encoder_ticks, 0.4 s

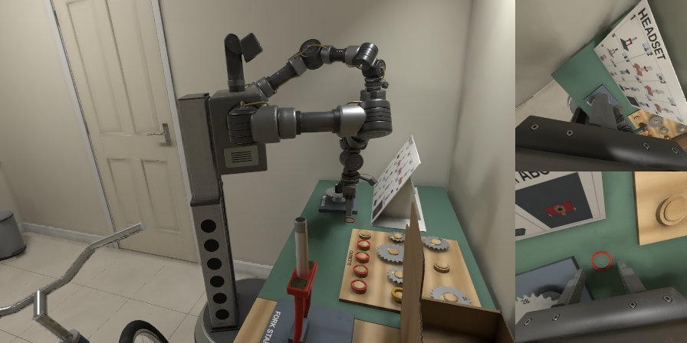R joints 91 12 -119 105 -62 -5 26, 454 -106 812, 0 0 -100, -41 -91 0, 58. L joints 124 2 -132 62 -70 48 -16, 631 140 1124, 0 0 -100, 30 -95 0, 0. Torso joints 729. Base. Camera 79 -1183 1390, 2 94 -33, 100 -5 -8
3089,2182,696,3239,1344,1987,2339,58,3463,2066,548,2758,1246,2599,1865,0,729,0,0,2048

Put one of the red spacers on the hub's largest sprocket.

3077,2181,691,3228,1348,1980,2335,58,3463,2066,548,2758,1246,2599,1865,0,729,0,0,2048
